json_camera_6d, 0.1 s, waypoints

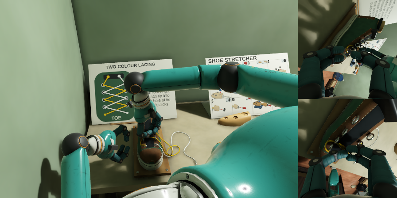R 12 127 897, 24 76 61, 64 -59 49, 0, tips 0 -8 129, 12 6 130, -12 3 130. L -76 158 847, 53 13 84, 19 -98 3, 13, tips 0 16 129, 12 -15 130, -12 -14 131. Base. Camera 613, -5 -90 -44
{"right": {"position": [0.012, 0.127, 0.897], "rotation": [-0.729, -0.275, 0.627, 0.642, -0.593, 0.486], "gripper": 0.000, "thumb": [0.000, -0.008, 0.129], "index": [0.012, 0.006, 0.130], "middle": [-0.012, 0.003, 0.130]}, "left": {"position": [-0.076, 0.158, 0.847], "rotation": [-0.826, -0.149, 0.543, 0.194, -0.981, 0.026], "gripper": 0.013, "thumb": [0.000, 0.016, 0.129], "index": [0.012, -0.015, 0.130], "middle": [-0.012, -0.014, 0.131]}, "base": [0.000, 0.000, 0.000]}

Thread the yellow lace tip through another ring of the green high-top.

{"right": {"position": [0.007, 0.129, 0.901], "rotation": [-0.756, -0.227, 0.614, 0.604, -0.605, 0.520], "gripper": 0.000, "thumb": [0.000, -0.005, 0.126], "index": [0.012, 0.004, 0.129], "middle": [-0.012, 0.003, 0.130]}, "left": {"position": [-0.076, 0.155, 0.867], "rotation": [-0.834, -0.147, 0.531, 0.192, -0.981, 0.030], "gripper": 0.013, "thumb": [0.000, 0.016, 0.130], "index": [0.012, -0.015, 0.131], "middle": [-0.012, -0.014, 0.131]}, "base": [0.000, 0.000, 0.000]}
